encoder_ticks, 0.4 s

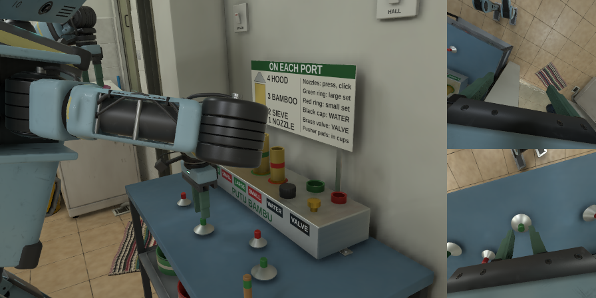R joints 102 62 -98 131 -107 80 -95, 364 -260 62, 0 -1 -100, 25 97 -1, 30. L joints 141 66 -84 124 -64 108 -117, 362 300 348, 1 1 -100, 0 100 1, 110. Torso joints 422. Base. Camera -90 -898 463, 61 73 -30, 75 -66 -7
3214,2756,938,3536,830,2961,964,30,3653,2796,1088,3457,1317,3275,714,110,422,0,0,2048

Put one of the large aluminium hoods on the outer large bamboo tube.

3181,2747,924,3516,792,2935,963,30,3652,2796,1088,3457,1317,3275,714,110,422,0,0,2048
